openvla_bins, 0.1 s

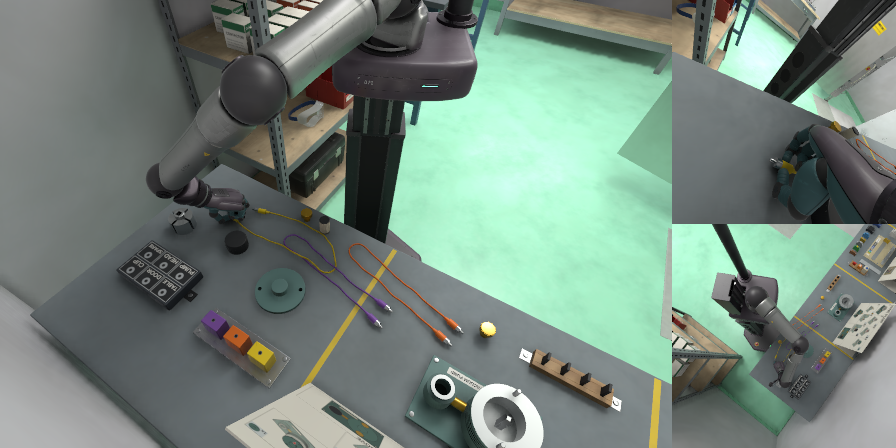R -275 -11 989, 1 66 75, 85 -39 34, 1, tips 18 35 105, 19 58 108, 6 44 64, -9 41 57, -22 41 52. Base. Camera 752, 0 -64 -77

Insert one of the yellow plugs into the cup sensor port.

128 128 129 129 127 126 0 127 125 129 128 132 130 128 128 129 128 128 129 128 128 128 128 128 128
